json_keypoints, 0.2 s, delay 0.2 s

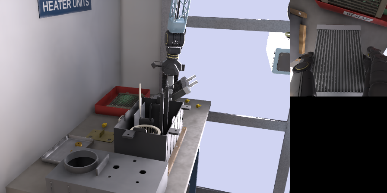R 600 -230 121, 5 -1 -100, 23 -97 2, 146, tips 0 -88 178, 30 94 177, 0 82 180, -30 99 174. Base. Camera 276 1221 651, 28 -89 -35, -95 -30 2
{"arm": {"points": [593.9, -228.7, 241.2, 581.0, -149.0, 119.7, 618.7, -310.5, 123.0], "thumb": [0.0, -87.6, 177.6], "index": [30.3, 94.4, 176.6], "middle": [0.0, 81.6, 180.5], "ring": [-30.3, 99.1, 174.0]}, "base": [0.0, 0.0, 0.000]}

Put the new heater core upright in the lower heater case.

{"arm": {"points": [612.3, -224.0, 253.1, 581.0, -157.6, 132.0, 621.8, -302.5, 135.5], "thumb": [0.0, -58.3, 185.2], "index": [30.3, 95.4, 176.4], "middle": [0.0, 34.9, 185.8], "ring": [-30.3, 95.4, 175.9]}, "base": [0.1, 0.0, 0.000]}
